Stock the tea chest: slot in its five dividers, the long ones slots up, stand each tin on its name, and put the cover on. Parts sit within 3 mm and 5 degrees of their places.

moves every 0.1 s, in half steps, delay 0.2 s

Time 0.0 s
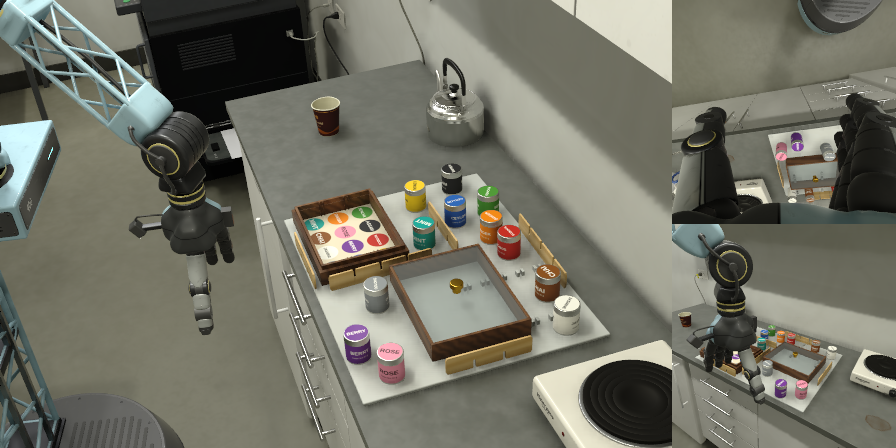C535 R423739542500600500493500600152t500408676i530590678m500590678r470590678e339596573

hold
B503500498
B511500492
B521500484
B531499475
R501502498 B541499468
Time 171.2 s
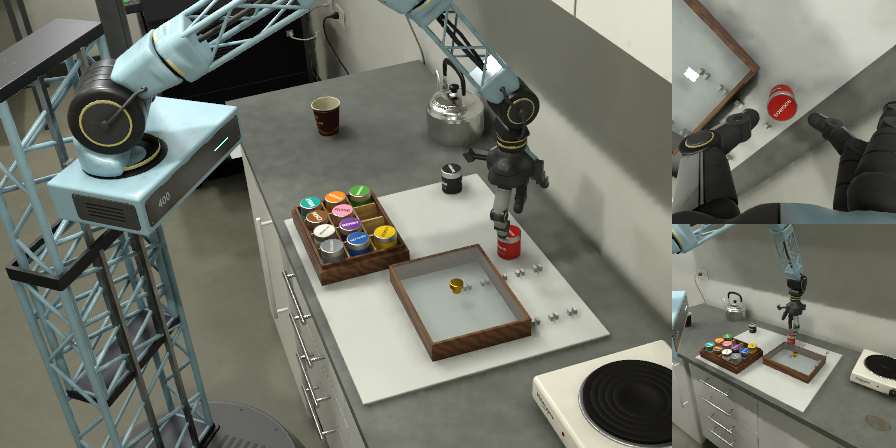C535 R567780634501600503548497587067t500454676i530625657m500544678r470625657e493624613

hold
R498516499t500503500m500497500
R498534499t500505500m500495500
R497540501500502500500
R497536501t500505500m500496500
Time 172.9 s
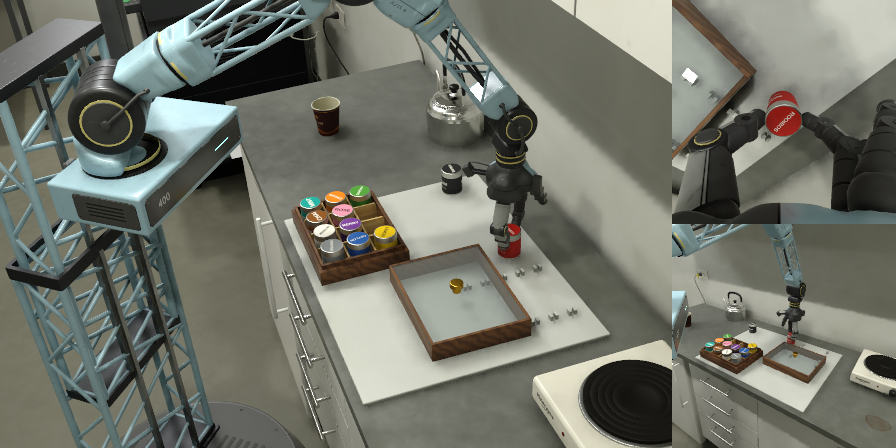C535 R567788634502600503549496587044t500465676i530619662m500532678r470619662e495630614

R488430503i500492506r500492505
R471426507i500492505r500492505
R442442514i500494504r500492505
R417464521i500497502r500492505
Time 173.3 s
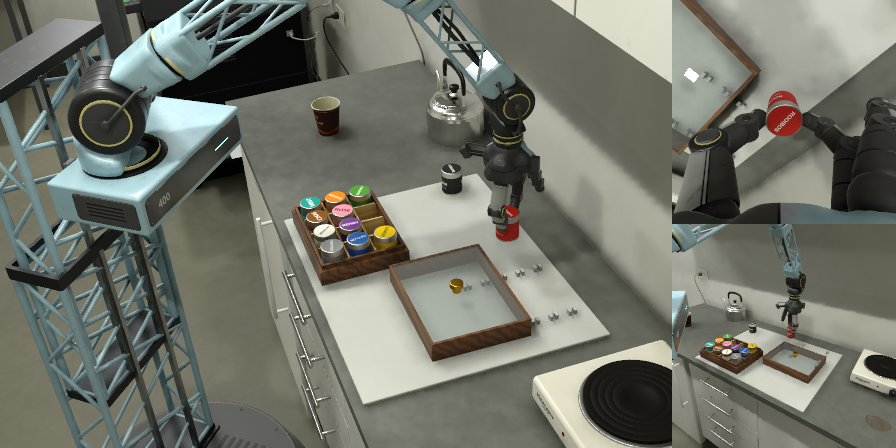C535 R565776635502600503549496587044t500465676i530611668m500532678r470609669e491621613

R404484526i500497502r500493504e460446528
R401494527i500498501
R399500526
R402500525
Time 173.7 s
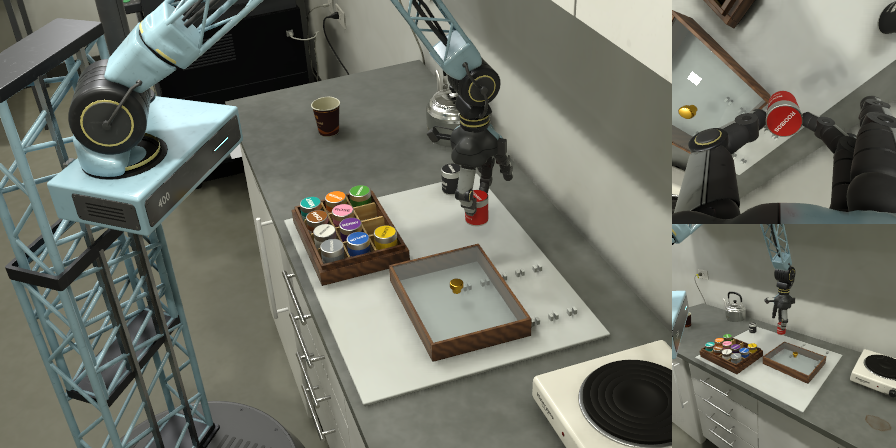C535 R547769640502600503549496587044t500465676i530605672m500532678r470600674e482607617

R401498527i500498501m500477493r500498501
R401498527
R401500527
R402500525i500498501
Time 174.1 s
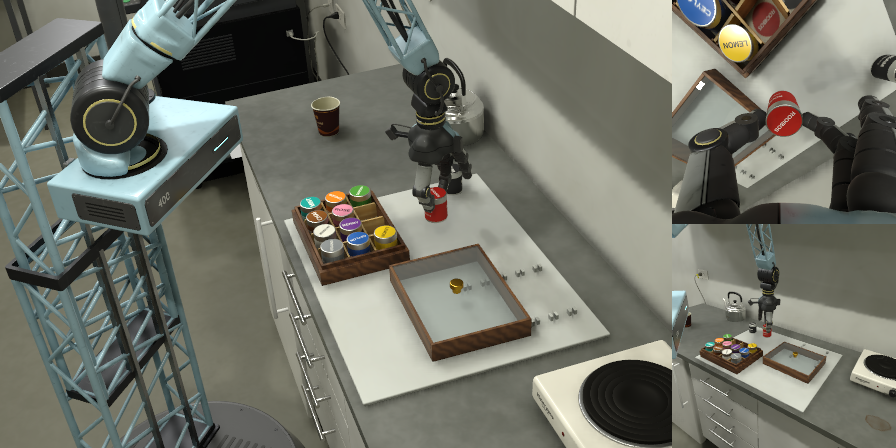C535 R526769646502600503549496587044t500465676i530603673m500532678r470598675e474599623

R408500521
R419498522
R436500518i500498501r500499500
R451502514
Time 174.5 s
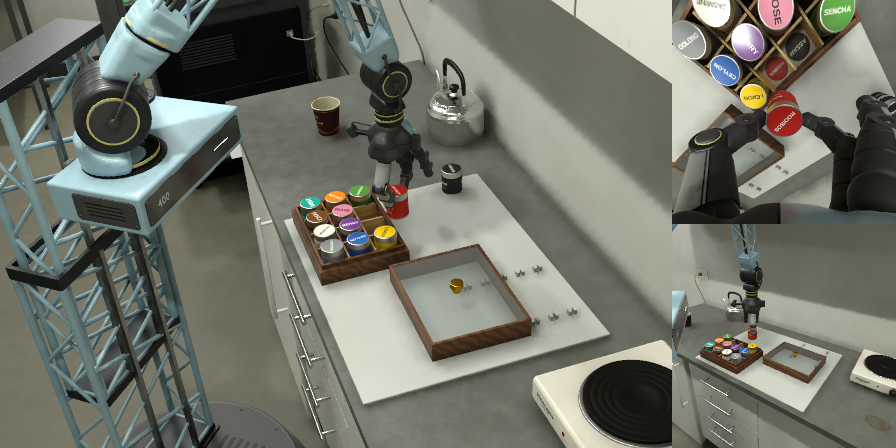C535 R506769651502600503549496587044t500465676i530601674m500532678r470597676e467593629

R468502508
R483500504i500498500r500498500
R493500501
Ri500498501
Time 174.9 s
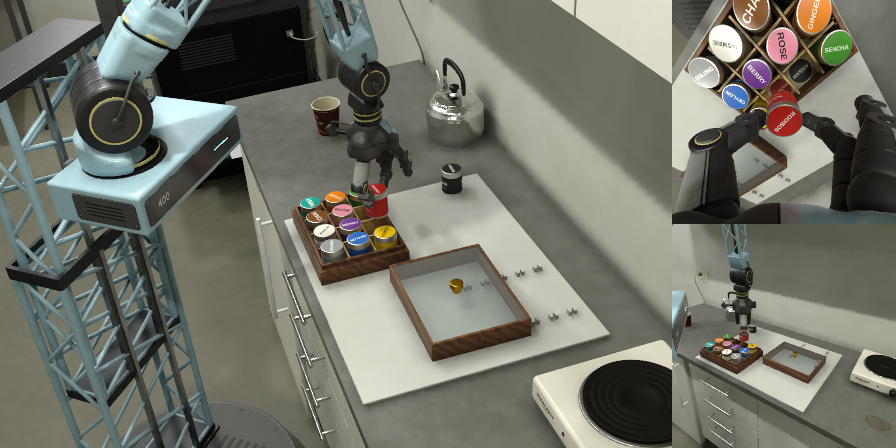C535 R497769654502600503549496587044t500465676i530600675m500532678r470596676e463591634

Ri500497501
hold
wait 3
R499514497502500501500
R498530495
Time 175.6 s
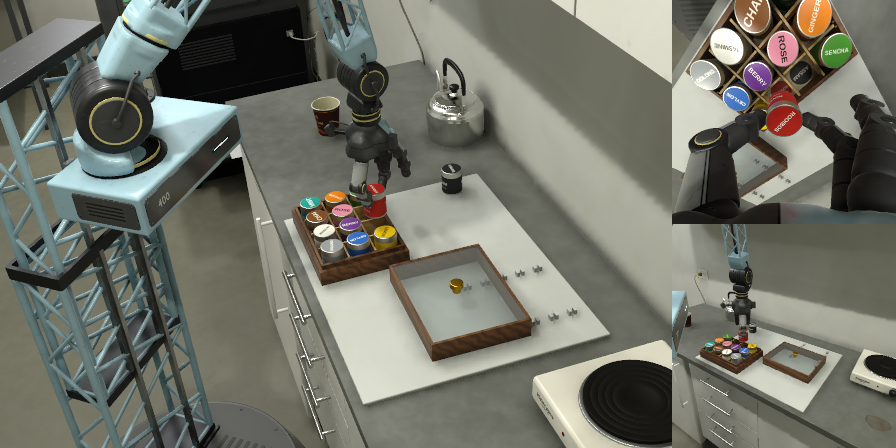C535 R496770654502600503549496587044t500465676i530595676m500532678r470594676e463591634

R500546496
R500554500
R500554500502500501500
R498546499
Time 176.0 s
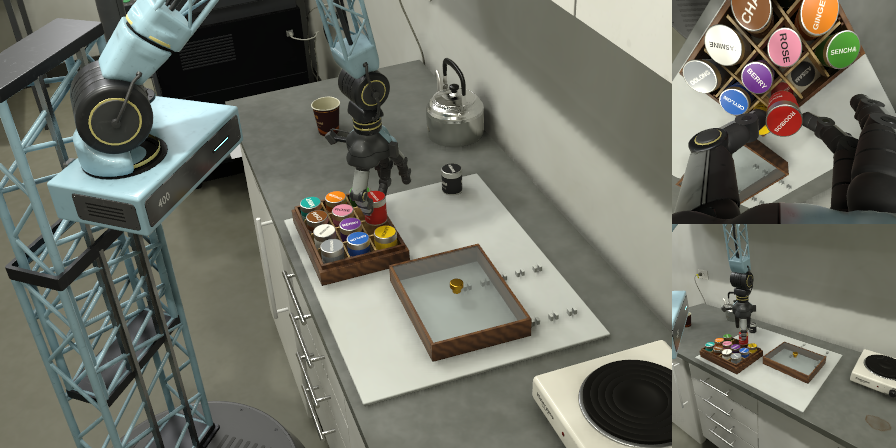C535 R496775654501600504549496587044t500465676i530595676m500532678r470594676e468595634

R499534497
R498522499
R500510500
hold
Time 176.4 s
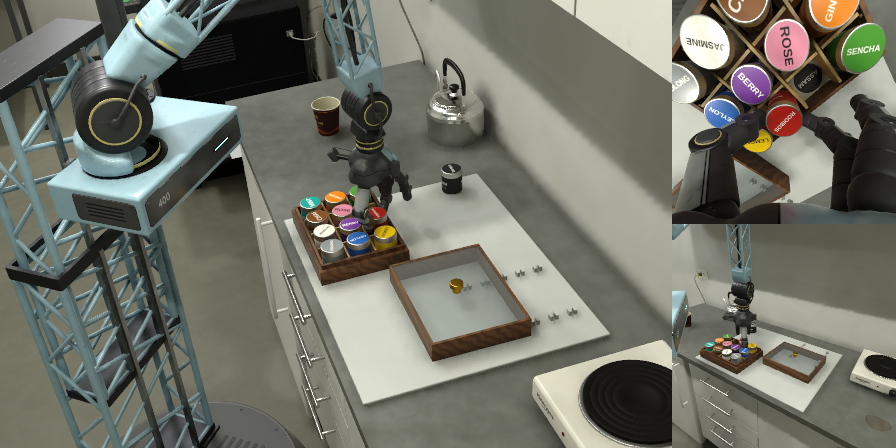C535 R496785654500600505549496587044t500465676i530595676m500532678r470594676e475604636

R498500499
hold
Rt500511497m500483495
R500500500t500504499m500494499
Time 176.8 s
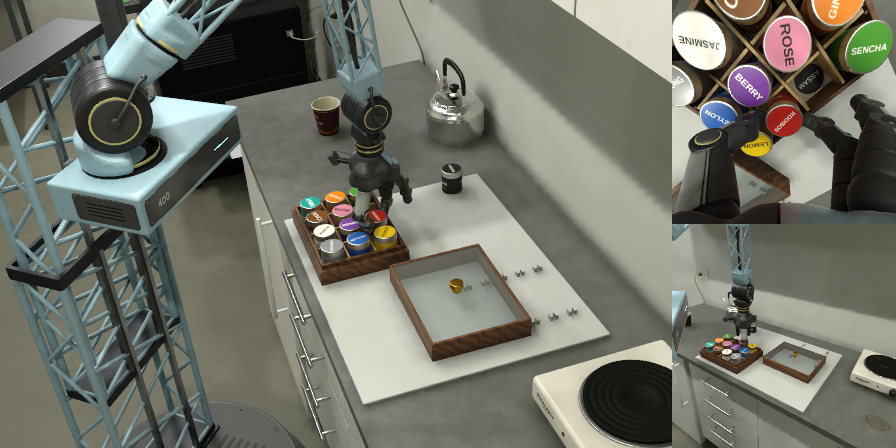C535 R496787654501600505549495587044t500465676i530595676m500532678r470594676e476605637

R500502500t500499500m500501500
hold
Rt500499500
Rt500499500m500500499
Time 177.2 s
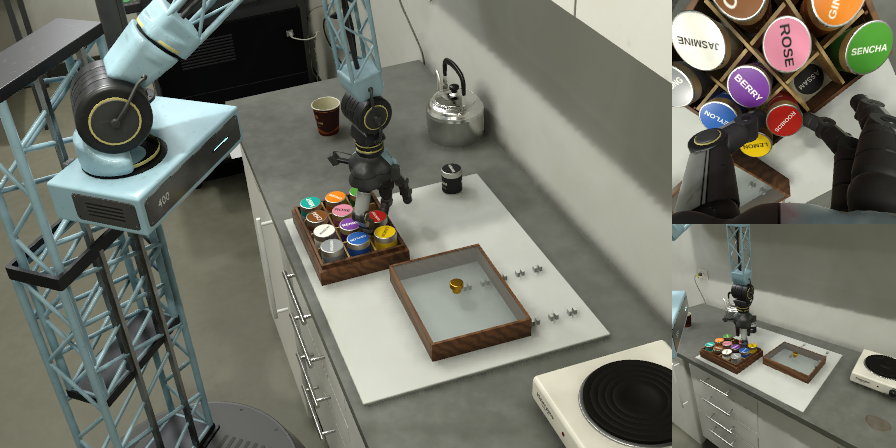C535 R496787654501600505549495587047t500465676i530595676m500535678r470594676e476605637

R498498499t500496500i500502499m500502500r500502499
R498490499t500491500i500511494m500506500r500511495
R502478501t500488500i500520489m500510500r500516491
R507464505t500492500i500520488m500507500r500521488
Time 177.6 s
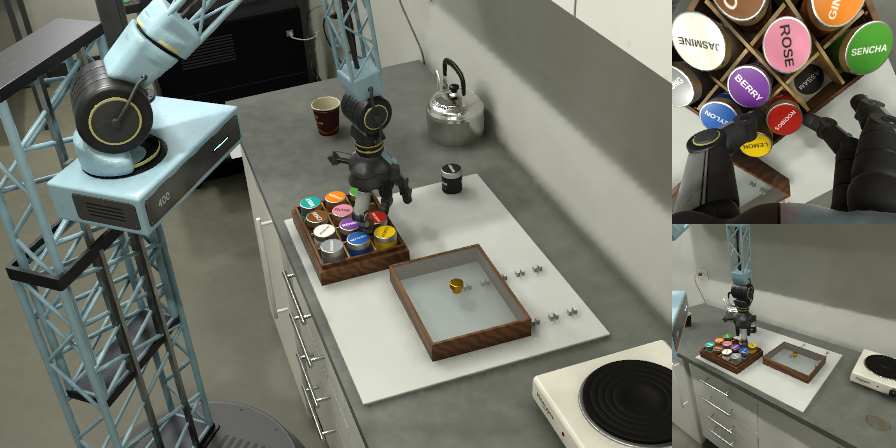C535 R496787654501600505549496587050t500463675i530596675m500536678r470595675e476605637

R515458515i500514491r500519488
R533466536i500511491r500513490
R551478554498500499500i500508494r500507494
R563492566i500506495r500505496
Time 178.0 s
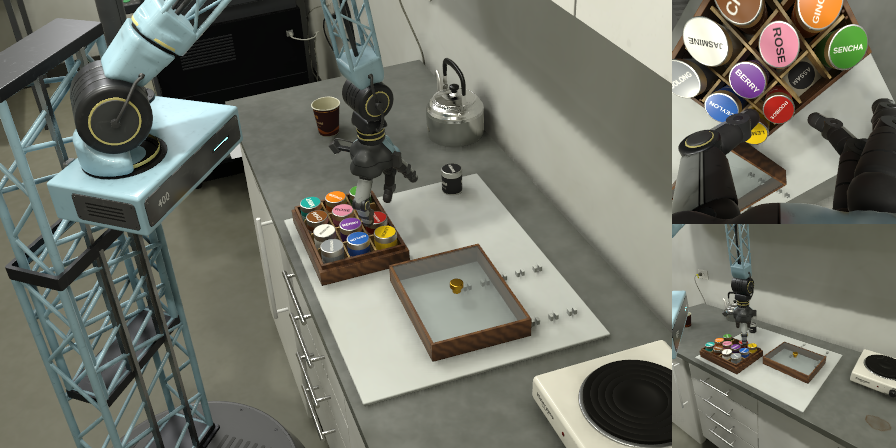C535 R498780656501600505549495587066t500454675i530617663m500544678r470620661e472600635

R568498570r500503497
R568498570r500503497e507528540
R568498570500498500500i500503497
R566500574
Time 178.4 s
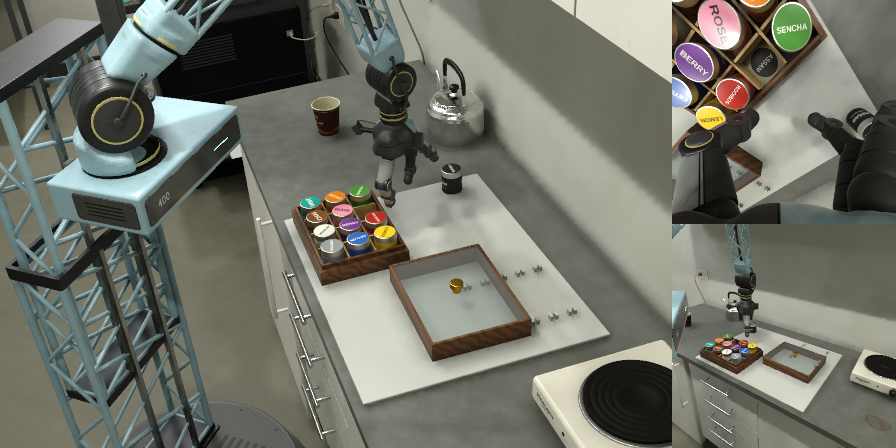C535 R512778670501600504549496587067t500454675i530622659m500544678r470623659e471602641

R567502572499500497500
R568500570
R566500570
R564502564
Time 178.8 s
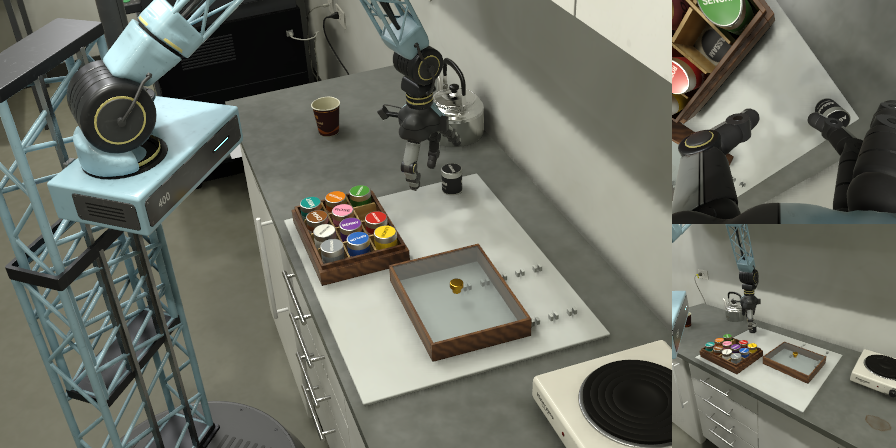C535 R526778686501600503549497587067t500454675i530622659m500544678r470624657e474610650

R556504557
R543506547
R531508535
R518510519
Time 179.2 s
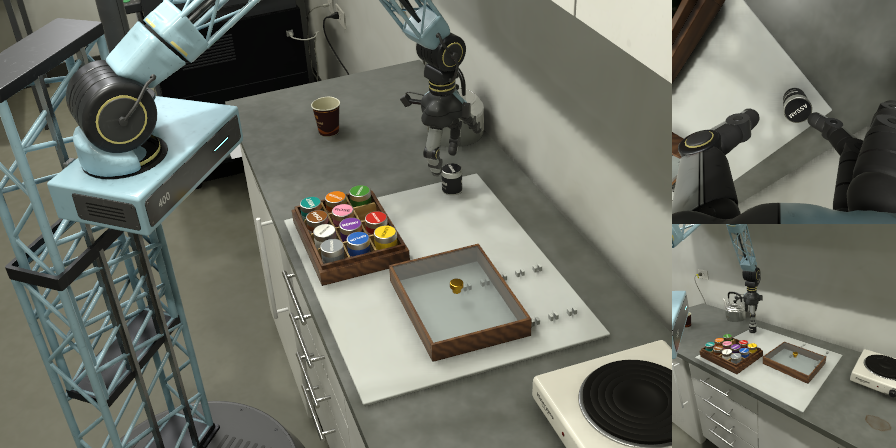C535 R540778699501600503549497587067t500454675i530622659m500544678r470624657e477619656

R508510508
R504504502
hold
hold
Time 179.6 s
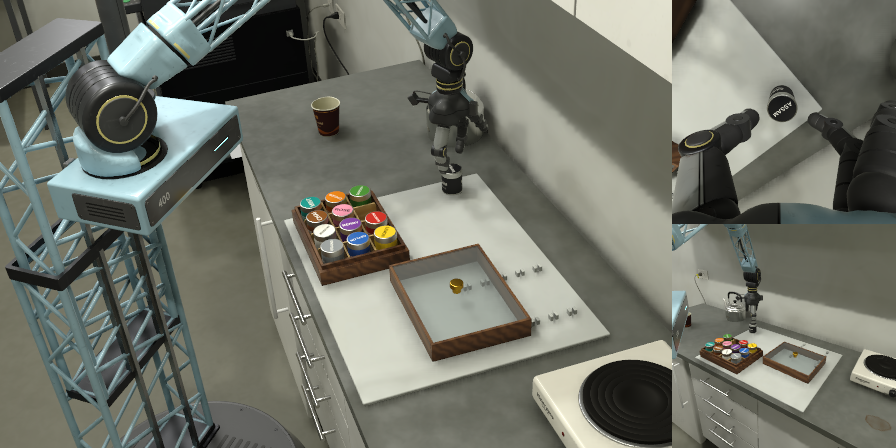C535 R543780703501600503549497587067t500454675i530622659m500544678r470624657e479624659

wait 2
R498516499t500503500i500502498m500497500
R496532498498500499500t500505500m500495500
R496538498
R500532500t500505500i500503497m500495500
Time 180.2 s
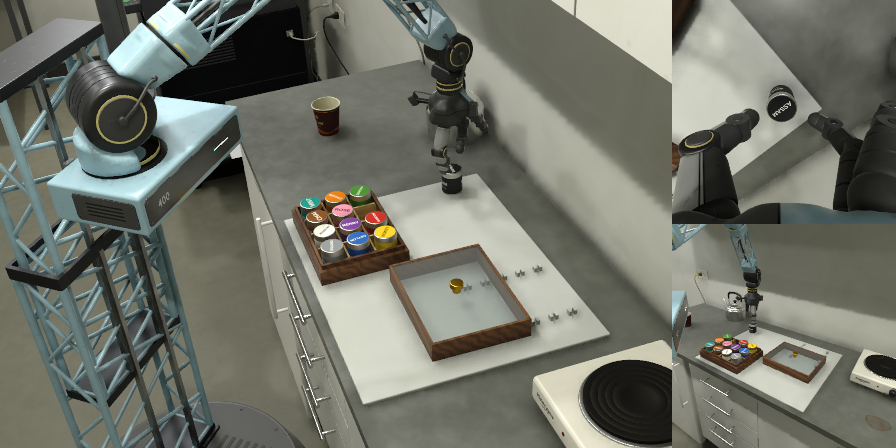C535 R543781703502600503549496587066t500454675i530622659m500543678r470624657e479625659

R500522500t500505500m500495500
R500514500m500495500
R500508500t500505500m500495500
Rt500504500m500495500
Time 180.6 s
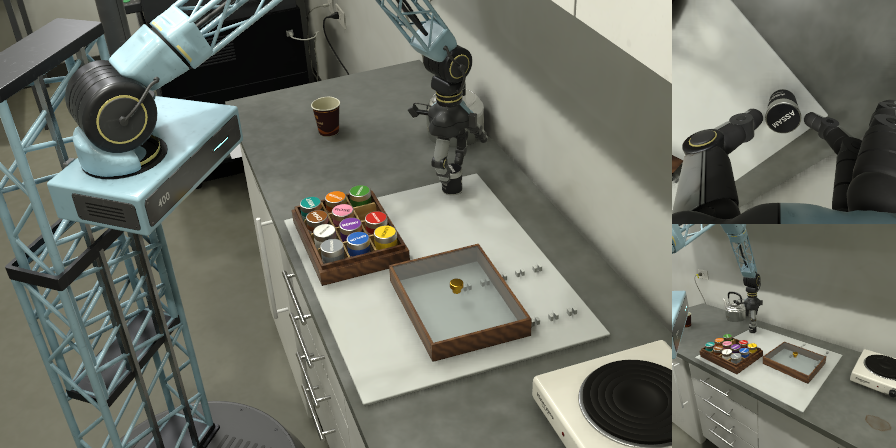C535 R543789703502600502549497587055t500459676i530621660m500538678r470624657e481630661

Rt500505500m500495500
Rt500500501m500499500
Rt500505499i500502498m500491498r500498502
R500498500t500511497i500499501m500483495r500493506
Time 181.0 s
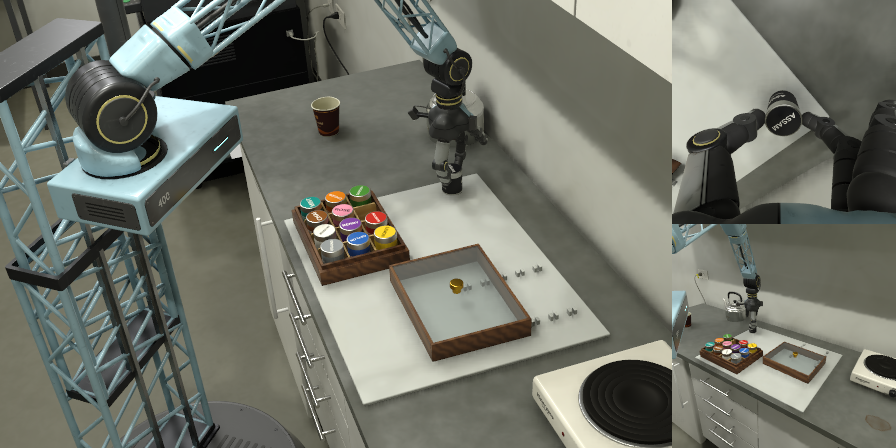C535 R543790703502600502549497587046t500463676i530621661m500533678r470624657e481631661

R500490500t500515496i500495504m500478493
R498476499i500493505r500492506
R498458499t500515496i500492506m500478493r500492506
R496444498i500492505r500492506
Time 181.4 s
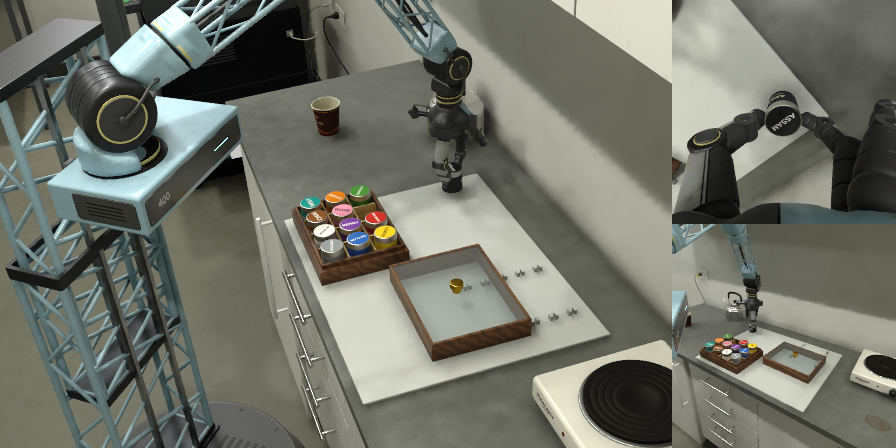C535 R543788703502600502549497587044t500464676i530617664m500531678r470618662e481630661

R491430492i500492505r500492505
R477426483r500492505
R451442466i500493504r500492505
R429466452i500493504r500492505
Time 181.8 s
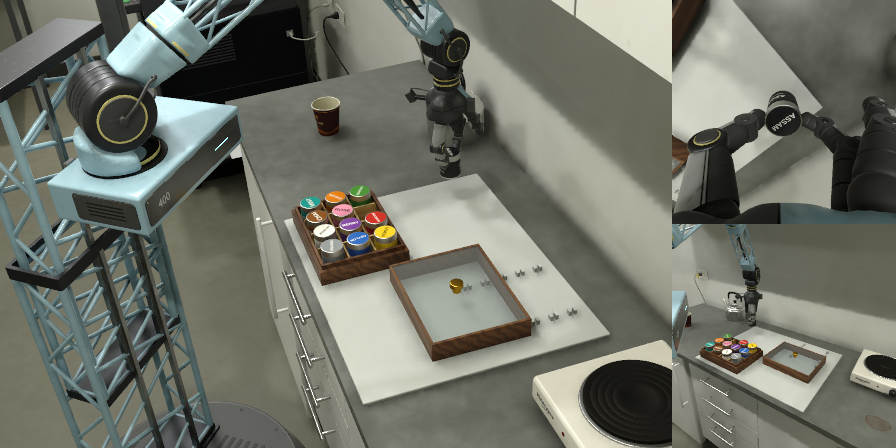C535 R541776702502600503549497587044t500464675i530607670m500531678r470609669e477621658

R420484444r500493504
R418494443e469452482
R416498442i500497501e470458483
R416500442e473460482
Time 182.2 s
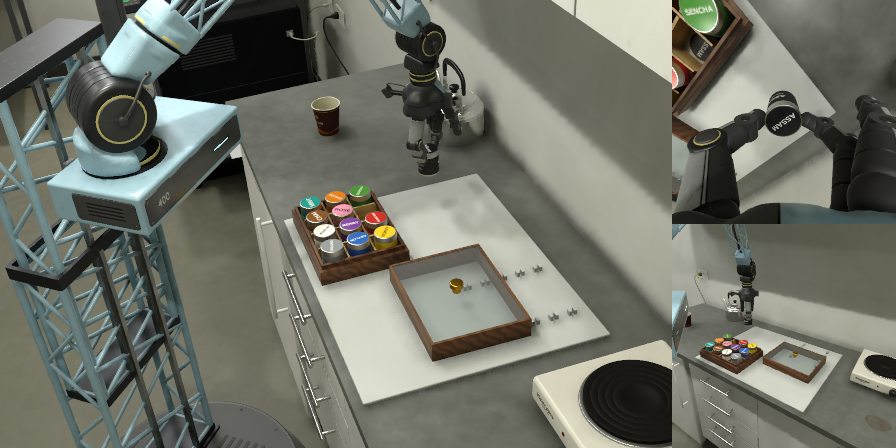C535 R526769692503600503549496587043t500464675i530600674m500531678r470600674e470607653

R416498442i500498501r500498501e475462483
R418498443i500497501e475466483
R422500449e478472484
R431500453e482478486
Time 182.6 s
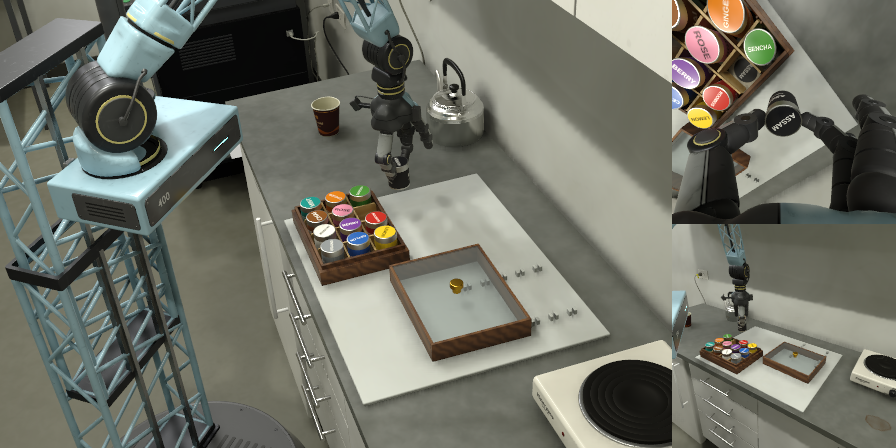C535 R508769680503600503549496587043t500464675i530597675m500531678r470598675e463598649

R446500464e485482489
R460502472e490490493
R473502482e494494498
R486500492e498498499
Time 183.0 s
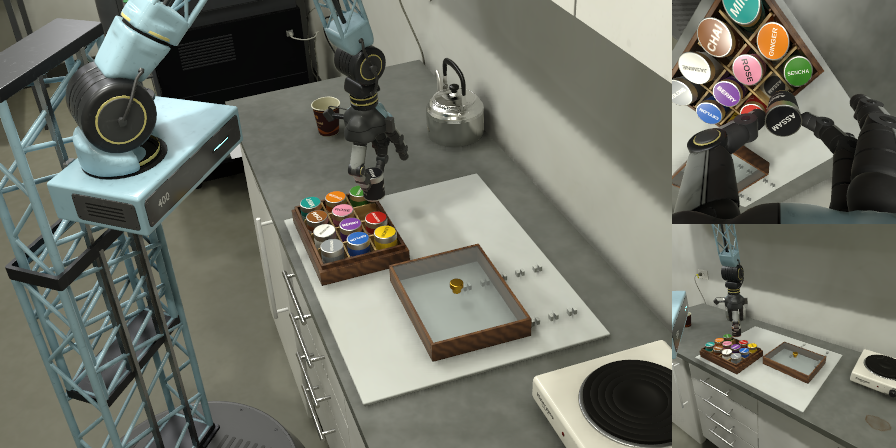C535 R495769671503600503549496587043t500464675i530595676m500531678r470597676e459592646

R493500495
hold
R500500500
hold
